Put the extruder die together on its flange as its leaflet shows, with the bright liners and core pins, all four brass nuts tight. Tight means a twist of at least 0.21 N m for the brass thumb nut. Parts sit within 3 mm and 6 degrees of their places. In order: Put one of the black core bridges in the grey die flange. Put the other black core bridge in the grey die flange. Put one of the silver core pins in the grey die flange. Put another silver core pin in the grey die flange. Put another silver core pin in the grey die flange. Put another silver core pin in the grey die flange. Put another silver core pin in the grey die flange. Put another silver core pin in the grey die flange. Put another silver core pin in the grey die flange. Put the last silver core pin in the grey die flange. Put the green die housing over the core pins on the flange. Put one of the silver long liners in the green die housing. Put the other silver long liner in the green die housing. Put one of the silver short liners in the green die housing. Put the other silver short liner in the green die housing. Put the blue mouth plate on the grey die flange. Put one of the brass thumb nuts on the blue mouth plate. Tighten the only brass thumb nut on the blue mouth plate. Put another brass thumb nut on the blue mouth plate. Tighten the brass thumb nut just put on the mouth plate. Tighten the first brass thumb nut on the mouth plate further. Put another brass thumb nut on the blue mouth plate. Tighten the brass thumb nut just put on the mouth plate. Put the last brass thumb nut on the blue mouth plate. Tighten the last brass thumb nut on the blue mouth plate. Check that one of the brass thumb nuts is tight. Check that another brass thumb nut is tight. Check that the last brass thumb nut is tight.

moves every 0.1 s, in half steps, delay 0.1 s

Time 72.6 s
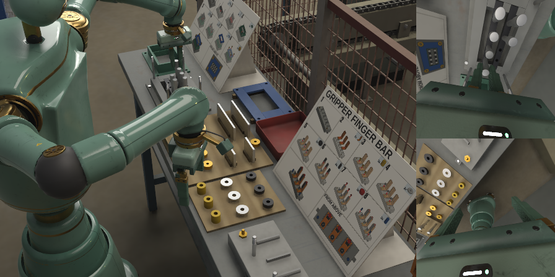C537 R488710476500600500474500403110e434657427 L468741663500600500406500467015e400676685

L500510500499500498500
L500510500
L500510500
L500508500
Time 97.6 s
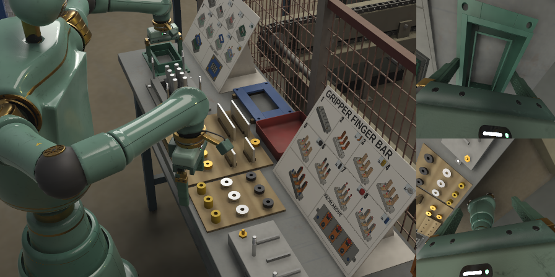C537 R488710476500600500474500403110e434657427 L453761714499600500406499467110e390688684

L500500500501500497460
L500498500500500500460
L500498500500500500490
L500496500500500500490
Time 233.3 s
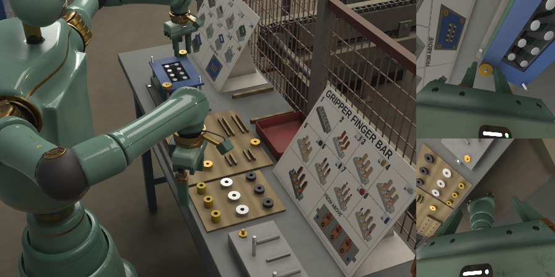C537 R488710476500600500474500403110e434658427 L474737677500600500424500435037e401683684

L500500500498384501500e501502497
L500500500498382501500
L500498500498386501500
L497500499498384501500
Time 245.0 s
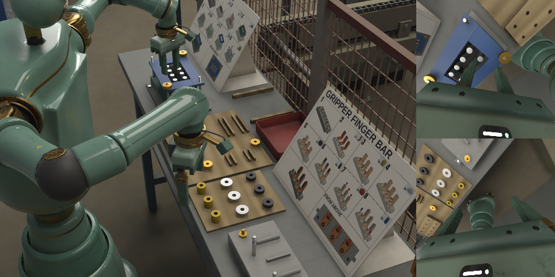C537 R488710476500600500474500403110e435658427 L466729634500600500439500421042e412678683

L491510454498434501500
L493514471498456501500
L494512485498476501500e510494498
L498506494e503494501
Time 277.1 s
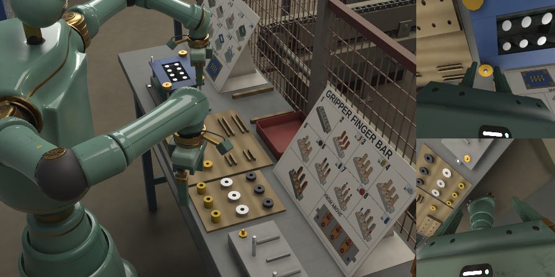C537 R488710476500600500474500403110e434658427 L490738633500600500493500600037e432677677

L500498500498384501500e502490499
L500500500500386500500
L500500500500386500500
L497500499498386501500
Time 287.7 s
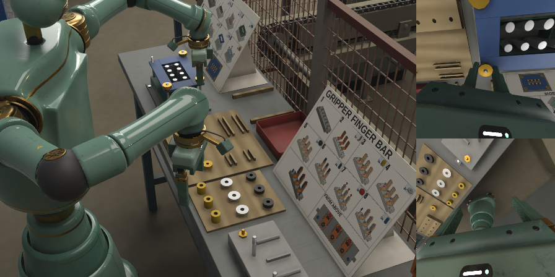C537 R488710476500600500474500403110e435658427 L490738633499600500501500600030e432678677

L500498500500534500508
hold
L497500499500502500500
L497496499
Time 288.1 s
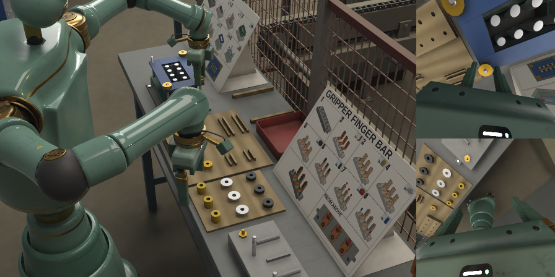C537 R488710476500600500474500403110e435658427 L490738633499600500527500596037e432678677

L498480501
L501464497500496500500
L501460476500478500500e514478492
L501464452500458500505
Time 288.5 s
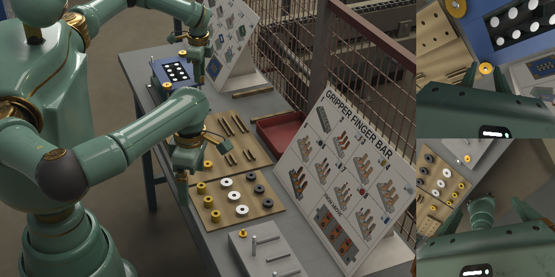C537 R488710476500600500474500403110e435658427 L490735633499600500526500596037e432677677

L503478432500442500500
L504490423500434500500
L503496421498430501500
L503496419498428501500
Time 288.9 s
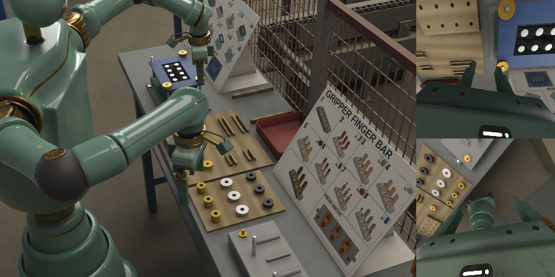C537 R488710476500600500474500403110e435658427 L491730620500600501488499599042e440673672

L503498419498426501500
L504498419500428500500e551470450
L504498419500428500500e551468443
L504498417498426501500e547468440
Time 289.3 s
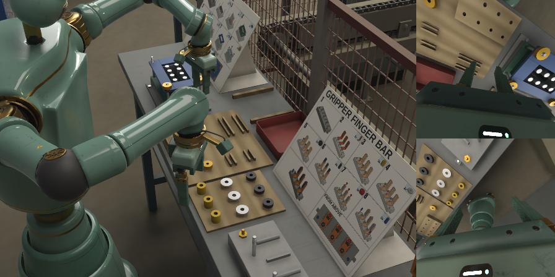C537 R488710476500600500474500403110e435658427 L492729603500600500440500580042e451668663

L504500417498426501500
L504502419498428501500
L503506421500428500500
L504510419500428500500
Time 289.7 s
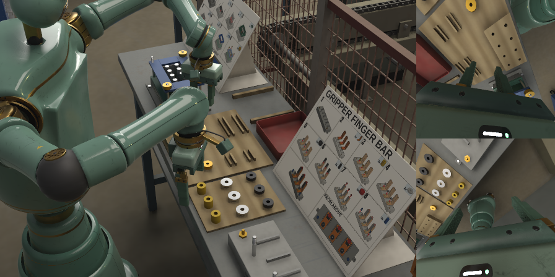C537 R488710476500600500474500403110e435658427 L493730585499600500407499538042e461662649

L504516419498428501500
L504524419497428499500
L505538421499428498500
L504552423500432500500
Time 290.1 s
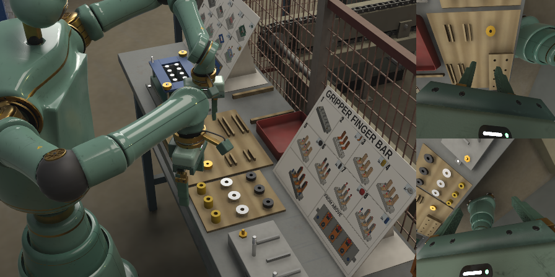C537 R488710476500600500474500403110e435658427 L494733568499600500401499485042e468658633

L502574435498442501500
L502588452497456499500e518538443
L501578476497476499500
L501556491
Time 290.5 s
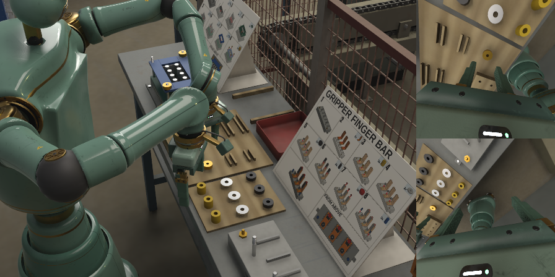C537 R488710476500600500474500403110e435658427 L495745555499600500414499449042e474663617

L499532498499498498500
L498514501
L498504501
hold
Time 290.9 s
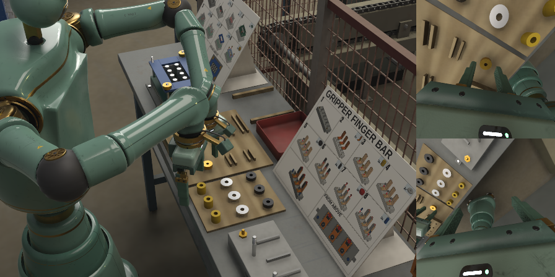C537 R488710476500600500474500403110e435658427 L495756553500600500418500442042e475668614

hold
hold
hold
L500516500
L500532500
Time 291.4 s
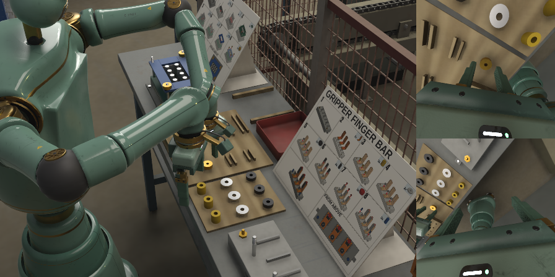C537 R488710476500600500474500403110e435658427 L495756553500600500418500442042e475668615

L498532501
L498524501500500500460
L498512501500500500460
L498504501500500500472
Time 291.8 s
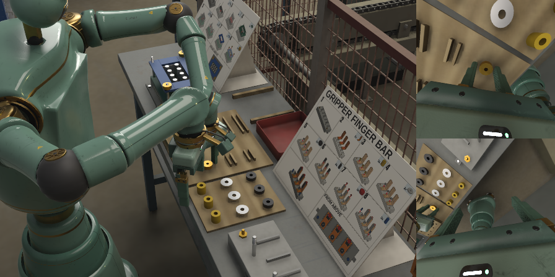C537 R488710476500600500474500403110e435658427 L495762553500600500418500443028e475672614

hold
L498502501
L498486501
L499464503
L497432510500494500500
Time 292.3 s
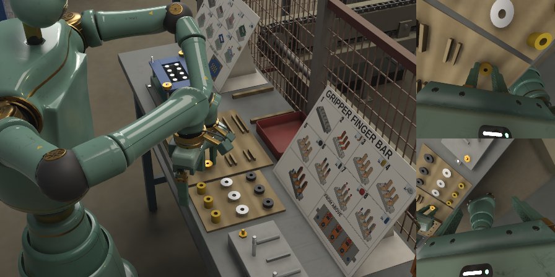C537 R488711476500600500474500403110e435659427 L495762553500600500418500443027e475672614

L495410521500488500500
L491402536501480502500
L486408553501470502500
L483418571501460502500e462428567
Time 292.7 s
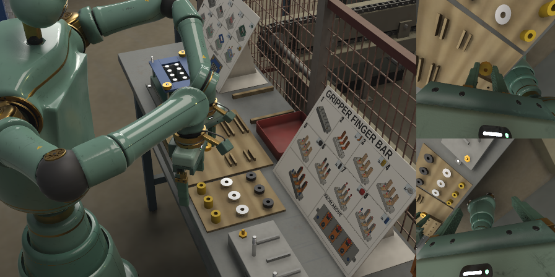C537 R488710476500600500474500403110e435658427 L494745557500600500423500436027e472660620

L477434584501454502500
L475448594501448502500
L471460600501442502500e447472588
L469472602501440502500e444496597
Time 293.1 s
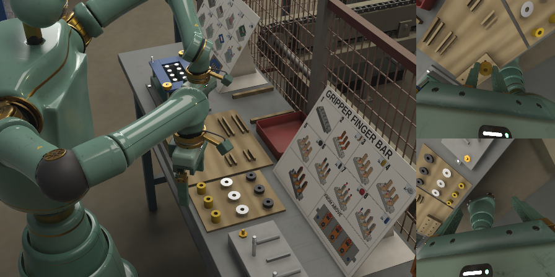C537 R488710476500600500474500403110e435658427 L490731574500600499448500415027e463648636

L468482603501440502500e441518601
L466490604501438502500e436534600
L464494605501438502500e430548596
L462496605503438501500e422552591
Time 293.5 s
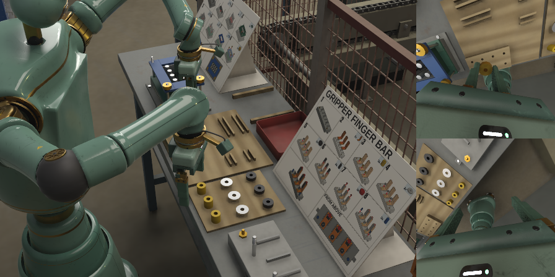C537 R488710476500600500474500403110e435659427 L484726595500600499489499401027e450650657

L459500604503438501500e415560583
L457500603501436502500e405568576
L454500602501436502500e401574565
L454500600501438502500
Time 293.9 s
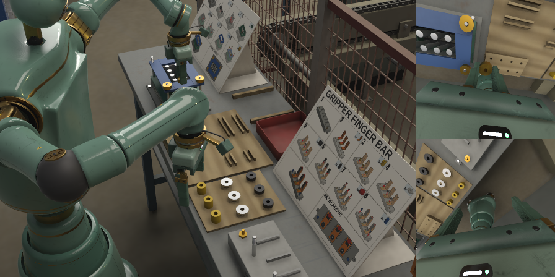C537 R488710476500600500474500403110e434659427 L475726617500600499534499406027e431664675

L453502598503438501500
L451502599503438501500
L448502598501438502500
L446502599501438502500
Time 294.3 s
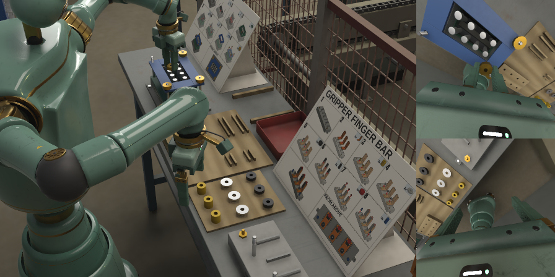C537 R488710476500600500474500403110e434658427 L465726638501600499571499430027e409680684

L444502597501438504500
L444504593501440504500e406524492
L447508588501442502500e408500489
L458514568503456501500e432488490
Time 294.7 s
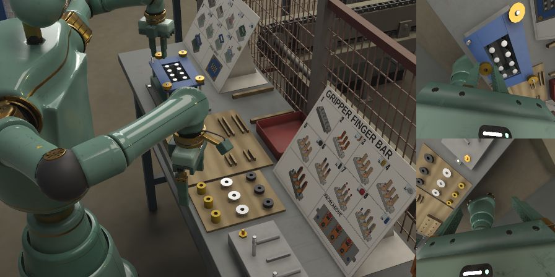C537 R488710476500600500474500403110e434658427 L454727658500600499595499467027e388692683

L474518543503474501500e460498492
L488514520503486501500
L496508506
hold
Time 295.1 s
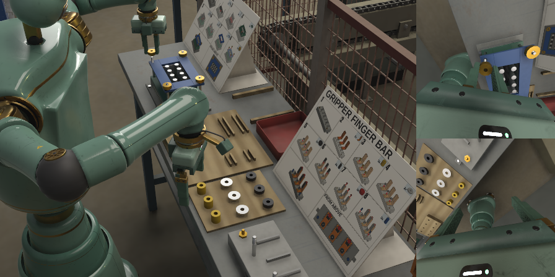C537 R488710476500600500474500403110e434658427 L448730668500600500599500490027e378691681

L500500500
hold
L500500500
hold
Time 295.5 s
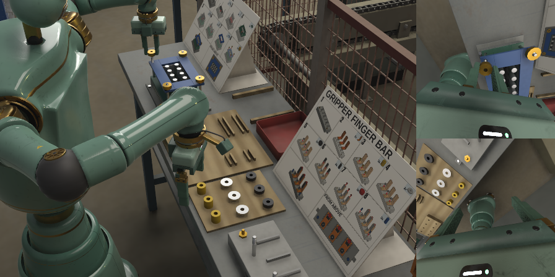C537 R488710476500600500474500403110e435658427 L448730668500600500600500490027e378691681

hold
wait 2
L499502503
L497504503
L498508501
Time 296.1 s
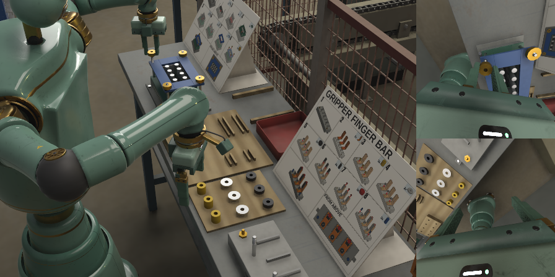C537 R488710476500600500474500403110e435658427 L447731668500600500600500490027e378691681

L500510500
L500510500
L498510501
L498510501
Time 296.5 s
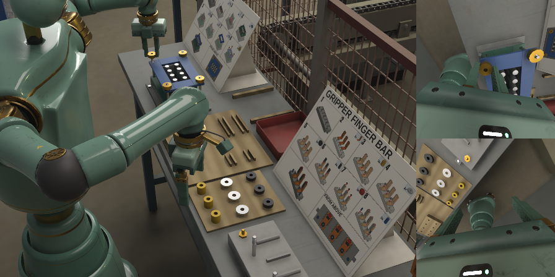C537 R488710476500600500474500403110e435658427 L447733668500600500600500490027e377692681

L500512500
L500512500
L500510500
L500506500
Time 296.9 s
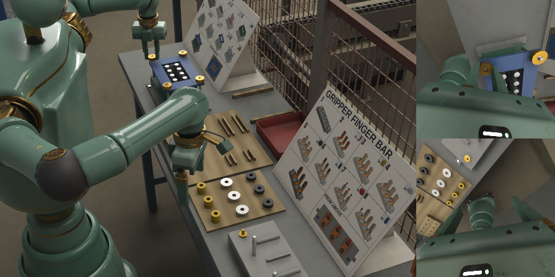C537 R488710476500600500474500403110e435658427 L447735668499600500600501490027e377693681

Le499512498
hold
hold
L500500500500500500500
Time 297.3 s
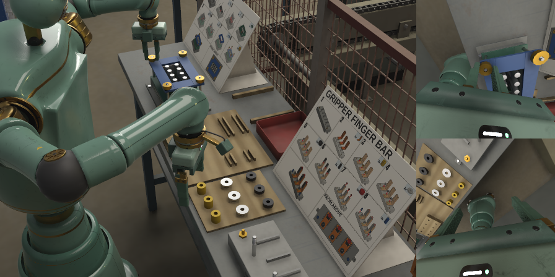C537 R488711476500600500474500403110e435659427 L447736668499600500600501490027e377694681

hold
hold
hold
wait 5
L500502500501550497504e499516496
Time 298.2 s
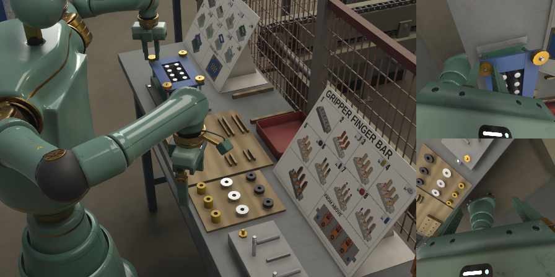C537 R488710476500600500474500403110e435659427 L447736668499600500600501490027e377694681

L500504500501598497500e500530494
L498504501501618497500e505534491
L500504500501620497500e505536491
L500504500502622499500
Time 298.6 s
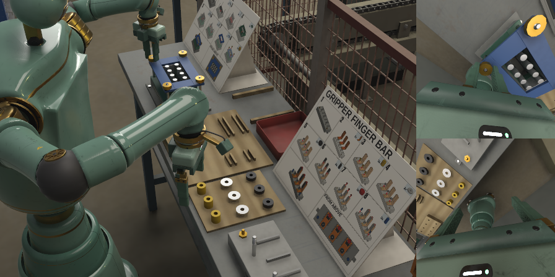C537 R488710476500600500474500403110e435659427 L447736668500600500572500431027e378698680

L500504500502620499500
L498504501502620499500e497510497
L498504501502622499500e499502498
L498504501502620499500e496498500
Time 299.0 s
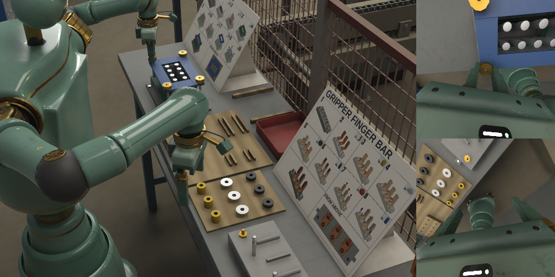C537 R488710476500600500474500403110e435659427 L447736668500600500493500400027e379701679

L498504501502622499500
L498504501502620499500e497502499
L498504501502620499500
L498504501502620499500e497504499
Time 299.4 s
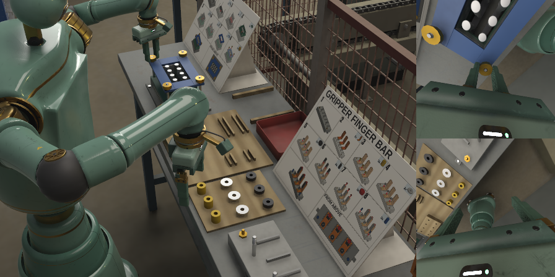C537 R488710476500600500474500403110e435659427 L447736668500600500425500434027e379701679

L498504501502622499500e496502500
L501504502501622497500e496500500
L501504502501622497500
L499504503501622497500e497508497
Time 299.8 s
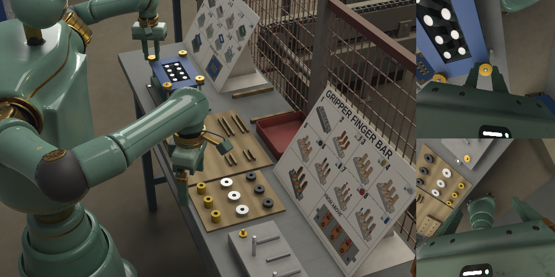C537 R488710476500600500474500403110e435659427 L447736668499600499403499526027e379701679

L501504502501620497500
L500504500501620497500e497502499
L500504500501620497500
L500504500501622497500e493502498
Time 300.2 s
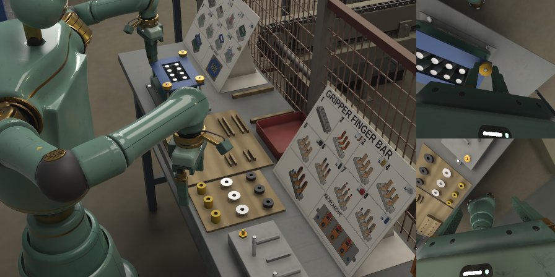C537 R488710476500600500474500403110e435659427 L447736668499600500457500590027e379701679

L500504500501606497515
L498504501500526500510
L498504501500440500500
L501500502500396500500e490472506
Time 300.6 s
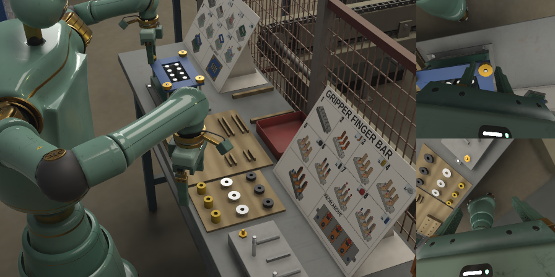C537 R488710476500600500474500403110e435659427 L447737668499600500498500600037e378701679

L500498500500386500500
L500498500498388501500e498472505
L500498500498388501500
L500498500500386500500e497476503
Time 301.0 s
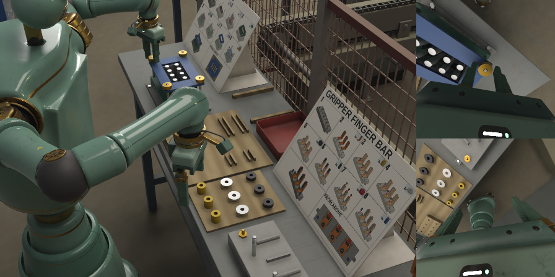C537 R488710476500600500474500403110e435659427 L447737668500600500426500567037e377694680

L497498499500384500500
L498500501498386501500e494478502
L498500501498386501500
L500498500498386501500e503480501
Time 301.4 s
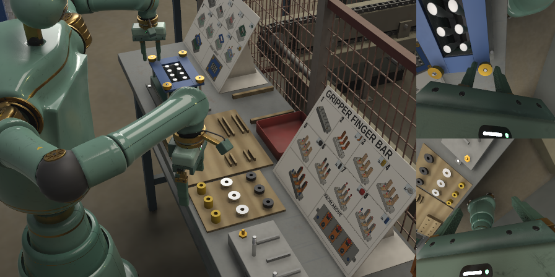C537 R488710476500600500474500403110e435659427 L447736668500600500401500489037e376689681

L500498500499386503500
L500500500498386501500e503478501
L500500500500386500500
L497498499500386500500e500480500
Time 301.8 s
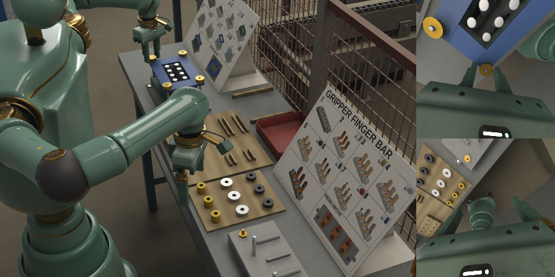C537 R488710476500600500474500403110e435659427 L447736668500600500442500419037e376684681

L497498499498388501500
L500500500498388501500e498482501
L500500500498386501500
L500498500498386501500e500482500
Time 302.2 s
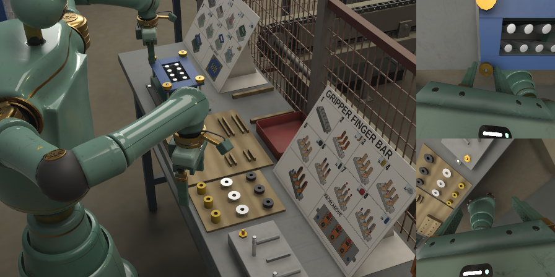C537 R488710476500600500474500403110e435659427 L447736668500600500521500402037e376679681

L498498501498388501500
L500498500498386501500e500482500
L500500500498396501500
L498500501500434500500
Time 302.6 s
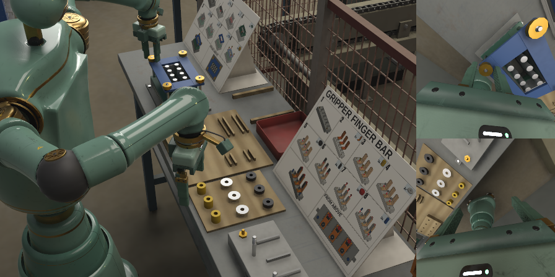C537 R488710476500600500474500403110e435659427 L447736668500600500587500450037e376675681

L498500501500474500500
hold
hold
L499498498500548500483e498516501
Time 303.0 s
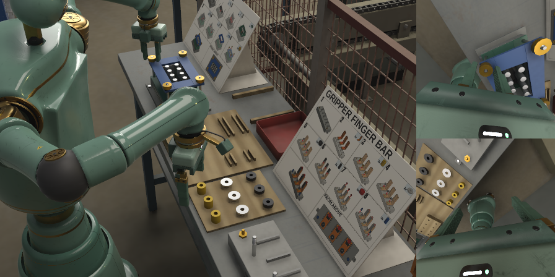C537 R488710476500600500474500403110e435659427 L447736668500600500595500469037e376673681

L499498498502596499500
L498500501502614499500e498524501
L498500501502616499500
L498500501502616499500e500522500
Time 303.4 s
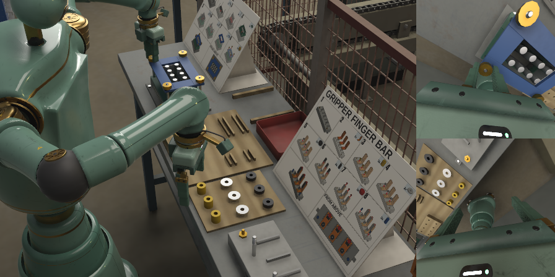C537 R488710476500600500474500403110e435659427 L447736668500600500565500424029e376676681

L498500501502616499500
L498500501502616499500e500522500
L498500501502616499500
L498500501502614499500e500522500
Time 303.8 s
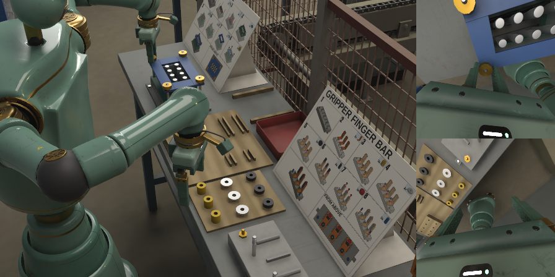C537 R488710476500600500474500403110e435659427 L447736668500600499475499403029e376680681

L498500501502614499500e497530499
L499500503502616499500
L499500503503616497500e499524498
L499500503503614497500
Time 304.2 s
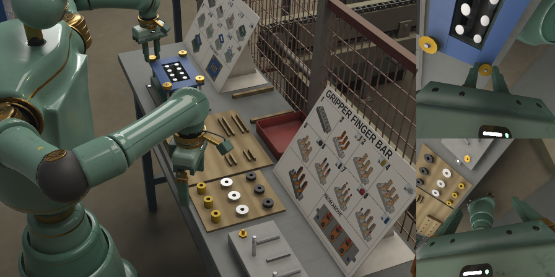C537 R488710476500600500474500403110e435659427 L447736668499600499411499455029e376685681

L499500503501616497500e500526496
L499500503501614497500
L499500503501614497500e500528496
L499500503501616497500e502532495
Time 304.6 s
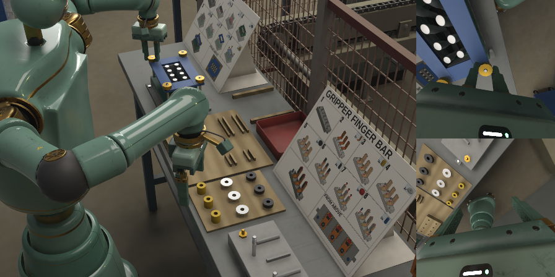C537 R488710476500600500474500403110e435659427 L447736668499600499404499527029e377690681

L501500502501614497500
L501500502501616497500e504534494
L501500502501614497500
L501500502501614497500e503536492
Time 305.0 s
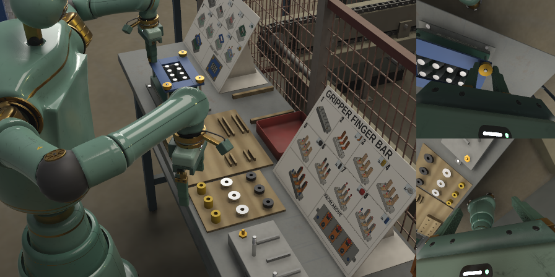C537 R488710476500600500474500403110e435659427 L447736668499600500466500594029e378696680

L501500502501600497514
L501500502499520498508
L500500500499434498500e494486502
L499500498500392500500
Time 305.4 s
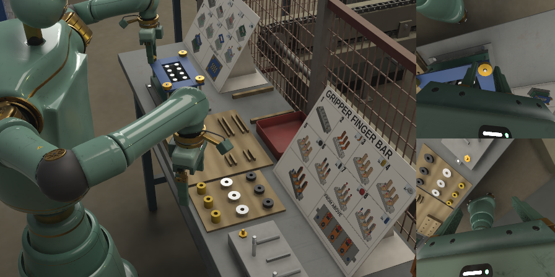C537 R488710476500600500474500403110e435659427 L447737669499600500504500600037e378700679

L499500498500386500500e493474505
L500498500498384501500
L498498501498384501500e495474504
L498500501498386501500
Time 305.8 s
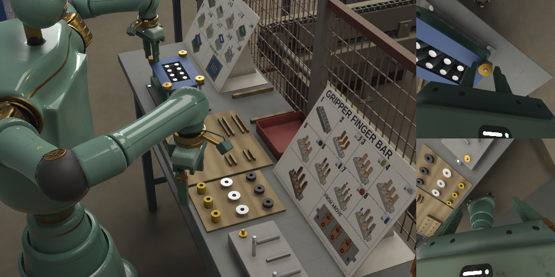C537 R488710476500600500474500403110e435659427 L447736668500600500428500570037e377694680

L500500500500384500500e499478503
L500498500499386503500
L498498501498384501500e499478503
L498500501498384501500
